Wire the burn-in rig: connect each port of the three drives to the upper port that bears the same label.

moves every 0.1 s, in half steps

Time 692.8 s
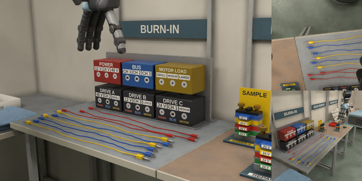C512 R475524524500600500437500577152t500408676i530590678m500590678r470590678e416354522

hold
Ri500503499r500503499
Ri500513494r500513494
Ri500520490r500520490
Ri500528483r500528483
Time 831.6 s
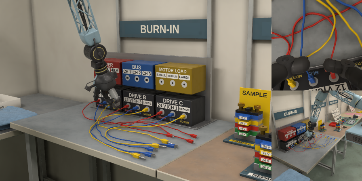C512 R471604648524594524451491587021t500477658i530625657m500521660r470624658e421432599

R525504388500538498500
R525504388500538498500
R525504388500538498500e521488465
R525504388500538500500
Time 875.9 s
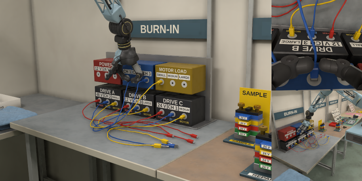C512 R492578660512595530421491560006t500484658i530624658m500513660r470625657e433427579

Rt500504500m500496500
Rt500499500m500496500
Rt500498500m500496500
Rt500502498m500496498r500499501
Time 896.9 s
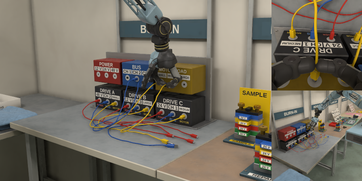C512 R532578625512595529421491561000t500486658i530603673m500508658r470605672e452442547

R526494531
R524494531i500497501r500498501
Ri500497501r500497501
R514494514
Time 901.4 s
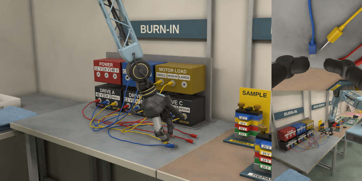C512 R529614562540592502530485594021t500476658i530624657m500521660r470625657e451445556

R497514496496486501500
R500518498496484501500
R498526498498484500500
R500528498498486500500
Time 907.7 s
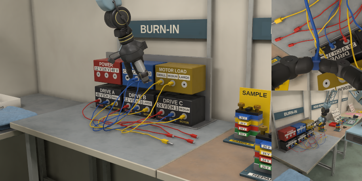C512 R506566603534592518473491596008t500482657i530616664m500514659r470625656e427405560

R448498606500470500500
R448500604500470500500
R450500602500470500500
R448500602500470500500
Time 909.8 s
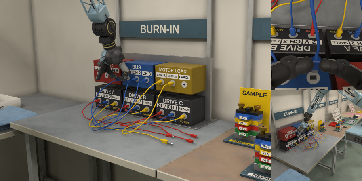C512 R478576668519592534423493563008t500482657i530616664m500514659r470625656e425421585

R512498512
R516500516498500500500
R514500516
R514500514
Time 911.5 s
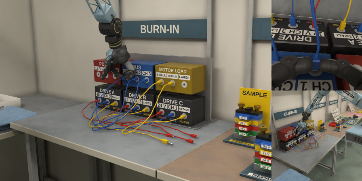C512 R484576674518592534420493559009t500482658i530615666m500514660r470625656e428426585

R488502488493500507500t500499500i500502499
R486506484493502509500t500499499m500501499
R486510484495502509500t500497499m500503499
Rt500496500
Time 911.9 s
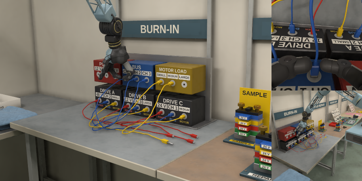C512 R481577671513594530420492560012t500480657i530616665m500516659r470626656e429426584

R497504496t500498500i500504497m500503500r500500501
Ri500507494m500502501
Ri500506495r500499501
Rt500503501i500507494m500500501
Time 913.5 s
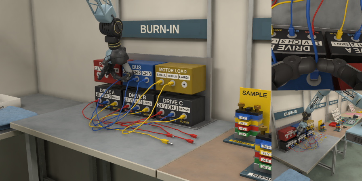C512 R481578671512595530421491560000t500487657i530616665m500508660r470616664e429426584

R505498505i500495504r500494504
R507496509i500498501r500495504
R512496512r500492505
R514496516i500499500
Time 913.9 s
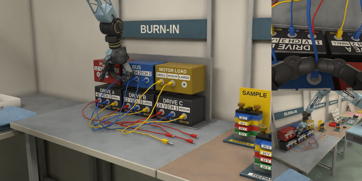C512 R481577671512595530421491560000t500488657i530609670m500508659r470611668e430427584

R517496518i500495503
R517496522i500493504r500495502
Ri500493504r500495502
R512496516r500495502
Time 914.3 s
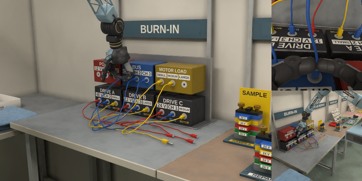C512 R482577672512595530421491560000t500488657i530603673m500508659r470602673e430428585

Ri500496502r500494503
hold
R512496514t500517489m500472480
R507498507t500511492i500506497m500480486r500506497
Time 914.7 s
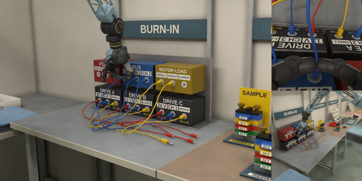C512 R482577672512595530421491560000t500488657i530599675m500508659r470596676e430428585

R500498500t500500498i500516490m500497496r500517491
R500498498t500492501i500520486m500509500r500522486
R500496498t500491502m500511501r500520486
R497482490t500491502i500513490m500511501
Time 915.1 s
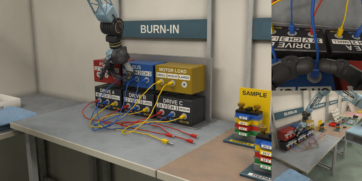C512 R482577672512595530421491560005t500484657i530615665m500513659r470613666e430427584

R493466479498502500500t500494501m500505501r500508493
R494456454500510500500t500498500m500501500r500504496
R497456432500516500500t500501500
R501468407500522500500t500501500
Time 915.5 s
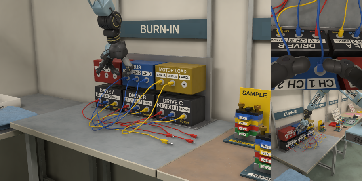C512 R481570665514595529423491564019t500478658i530625657m500520660r470624658e426417579

R506480396500526500500
R511490391500528500500
R521496392500530500500
R532498395500534500500
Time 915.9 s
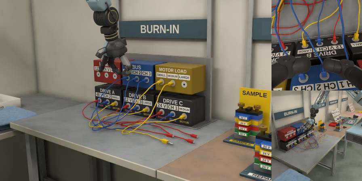C512 R483566644519594527436491576018t500478658i530625657m500519660r470624657e423408572

R545498399500536500500
R556498405500536500500
R565500412500538498500
R571500417500538498500
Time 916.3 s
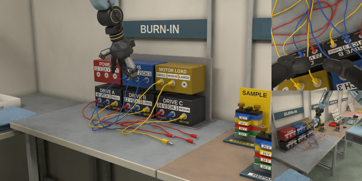C512 R495566621527594521461491592018t500478658i530625657m500519660r470624657e423405567

R574500425498538498500
R579500426498538498500
R579500430500538498500
R581502430500538498500e512524516
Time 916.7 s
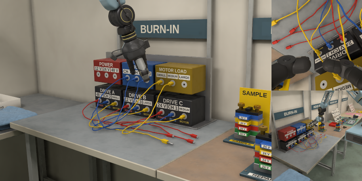C512 R511566606532594513487491599018t500478658i530625657m500519660r470624657e426408567

R581504430500538498500
R581506432500538498500
R581510432498538498500
R581514432498538498500
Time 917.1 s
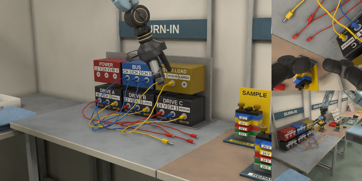C512 R528567591535594503515491598018t500478658i530625657m500519660r470624657e430415570

R580520436497538496500
R573526441499538496500
R564530449499538496500
R549538459498538498500
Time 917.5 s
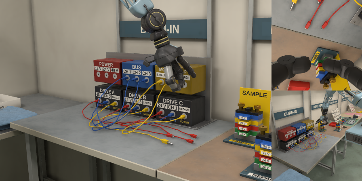C512 R543572578535593493541491591018t500478658i530625657m500519660r470624657e436427574

R537544473498538498500
R522550487498538498500
R513556494499538496500
R504568499497538496500
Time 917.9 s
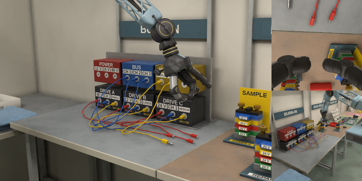C512 R549581574533593484562492578018t500478658i530625657m500519660r470624657e438442582

R500580500498536498500
R501590504498530498500
R500592500500522498500e508598527
R498584500500512498500
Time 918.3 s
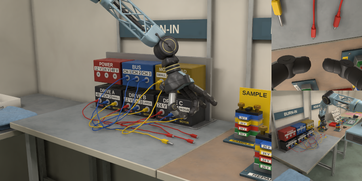C512 R549598574529593475579492561018t500478658i530625657m500519660r470624657e440462590

R500570502500506498500
R500554500
R500540498500502500500
R500522500
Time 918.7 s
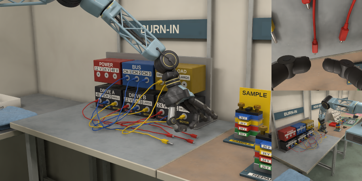C512 R549611574528592474581492557018t500478658i530625657m500519660r470624657e441473591

hold
hold
hold
R502514498500496500500
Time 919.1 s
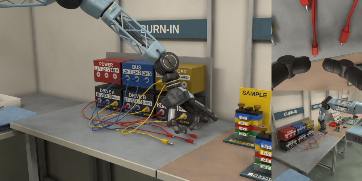C512 R549613574528592474582492557018t500478658i530625657m500519660r470624657e441474590

R501528496500494500500
R501538494500494500500
R504536497502494500500
R502534498
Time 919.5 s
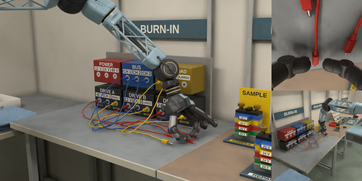C512 R549621573529593475579492561018t500478658i530625657m500519660r470624657e442479588

R500526498
R500512500
R500504502500500498500
hold
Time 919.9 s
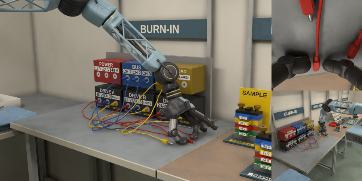C512 R549623573529592475579491561017t500479657i530625657m500519660r470624657e443482588

hold
R500504500t500501501m500498500
Rt500504501m500495500
hold
Rt500504500m500495500
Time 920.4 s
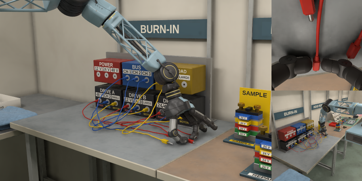C512 R549623573529592475579491561011t500482657i530625657m500516660r470624657e443482588

Rt500503500m500495500
Rt500501499i500499500m500495497r500499501
Rt500508495i500496503m500484490r500496504
Rt500514491i500493506m500475482r500494505
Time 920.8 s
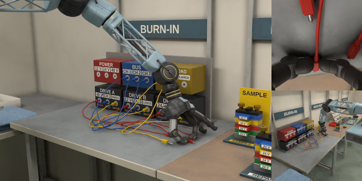C512 R550623573529592475579491561006t500483656i530619662m500513659r470623659e443482588

Rt500516490i500493506m500474481r500492506
Rt500517490i500493505m500473482r500492506
Ri500492506r500492506
Rr500492505
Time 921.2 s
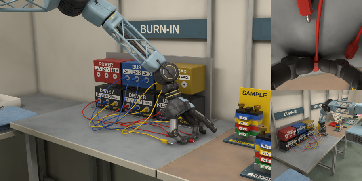C512 R550623574530592476579490561005t500484657i530615666m500512659r470613666e443481588

Ri500494505r500492505
Ri500506495r500508494
Ri500512490r500513491
Ri500513488r500513491
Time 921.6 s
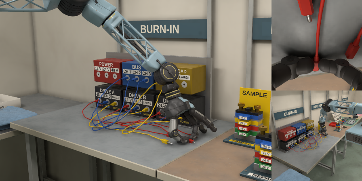C512 R550623574530592476579490561005t500484657i530622660m500512659r470619662e443481588

Ri500505496r500509493
Ri500498502r500506495
Ri500494506
Ri500497503
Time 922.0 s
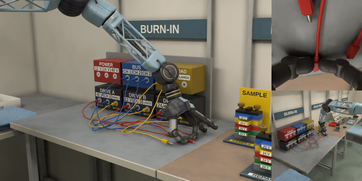C512 R550623573530592475579491561005t500484657i530622660m500512659r470626655e443482588

hold
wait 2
R498482498
R498458498
R500426500
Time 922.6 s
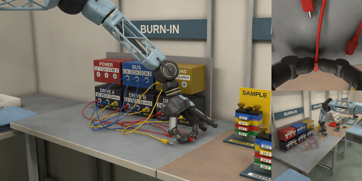C512 R550619573530592475579491561005t500484657i530622659m500512659r470627655e442478589

R498410500
R495396505500498502500
R489390508500496502500
R482386515498492500500
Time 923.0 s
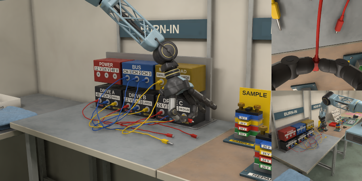C512 R548599574530592476578491562005t500484657i530622659m500512659r470627655e439460589

R474388520498490500500e462402515
R467392525498488502500e458404514
R462398530500486502500
R449410539500480502500
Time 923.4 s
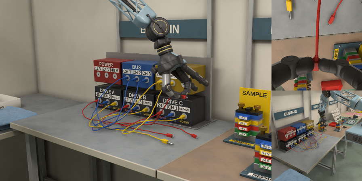C512 R542577579532592479572491569005t500484657i530622659m500512659r470627655e431439591

R437424553498474500500
R426442563498468500500
R419458570498466502500
R417468568498464502500
